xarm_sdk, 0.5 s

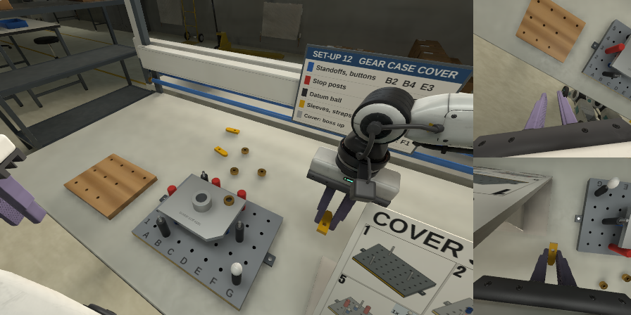R 445 -62 97, 0 0 -100, 20 98 0, 19. L 200 470 163, 0 0 -100, 47 -88 0, 27. Base. Camera 148 31 499, 69 27 -67, 37 -93 0
right.set_servo_cartesian([444.6, -62.1, 97.4, -179.9, 0.2, 168.7])
right.set_gripper_position(128)
left.set_servo_cartesian([200.1, 470.3, 163.2, 179.9, 0.0, 28.3])
left.set_gripper_position(176)
base.move(0.0, 0.0, 0.0)

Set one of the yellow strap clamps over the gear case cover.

right.set_servo_cartesian([410.3, 24.8, 119.9, -179.9, -0.1, 212.1])
right.set_gripper_position(0)
left.set_servo_cartesian([200.0, 470.3, 163.2, 179.8, -0.1, 28.3])
base.move(-0.2, 0.0, 0.0)
